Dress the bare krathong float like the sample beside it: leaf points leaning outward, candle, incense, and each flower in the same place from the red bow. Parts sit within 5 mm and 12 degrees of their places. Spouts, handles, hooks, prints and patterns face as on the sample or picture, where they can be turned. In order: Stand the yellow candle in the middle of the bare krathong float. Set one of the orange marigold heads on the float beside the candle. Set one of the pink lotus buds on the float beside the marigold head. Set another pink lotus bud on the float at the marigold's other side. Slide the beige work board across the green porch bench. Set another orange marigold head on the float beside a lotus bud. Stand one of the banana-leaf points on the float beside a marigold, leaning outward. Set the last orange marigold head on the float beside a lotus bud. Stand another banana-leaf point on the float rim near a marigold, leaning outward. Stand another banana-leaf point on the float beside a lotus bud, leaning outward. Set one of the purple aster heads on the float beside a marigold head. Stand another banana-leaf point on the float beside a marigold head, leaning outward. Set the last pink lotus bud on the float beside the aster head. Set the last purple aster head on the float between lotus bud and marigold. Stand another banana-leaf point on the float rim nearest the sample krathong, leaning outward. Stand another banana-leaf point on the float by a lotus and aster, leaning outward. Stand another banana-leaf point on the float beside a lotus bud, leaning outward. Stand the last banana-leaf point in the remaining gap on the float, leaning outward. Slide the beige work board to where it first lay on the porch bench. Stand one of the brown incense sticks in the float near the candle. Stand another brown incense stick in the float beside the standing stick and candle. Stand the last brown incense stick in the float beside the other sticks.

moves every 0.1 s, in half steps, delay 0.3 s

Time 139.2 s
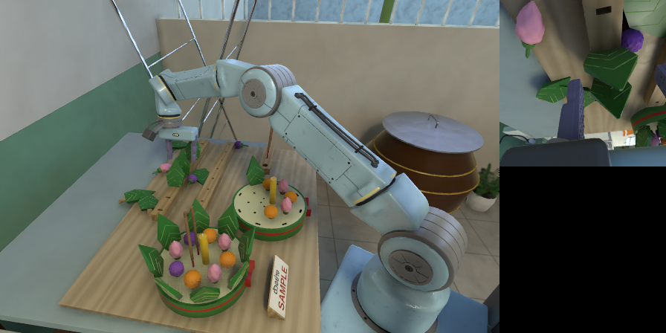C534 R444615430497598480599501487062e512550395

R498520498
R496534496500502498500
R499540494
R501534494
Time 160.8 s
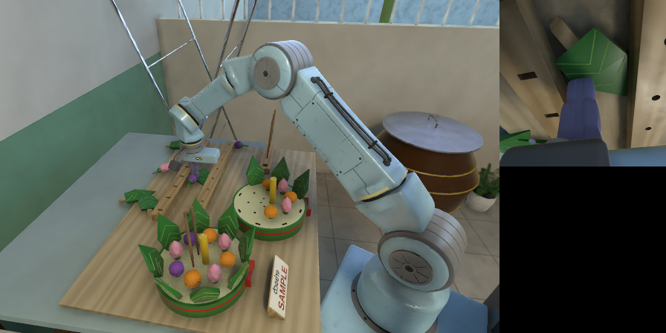C534 R461631430500600500599500486000e517538389

R505500488
R505500488
R505500488
R505500488
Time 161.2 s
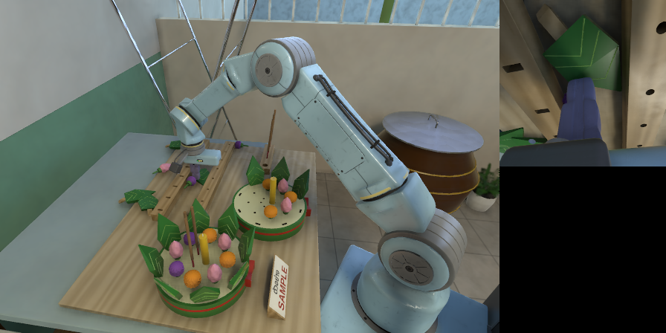C534 R462631427500600500599500486000e518536388

R505500488
R503500490
R503500490
R501500490
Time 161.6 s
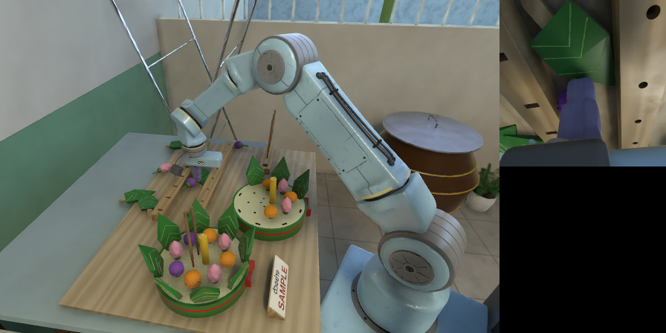C534 R463631425500600500599500486000e519534387

R499500490
hold
hold
hold
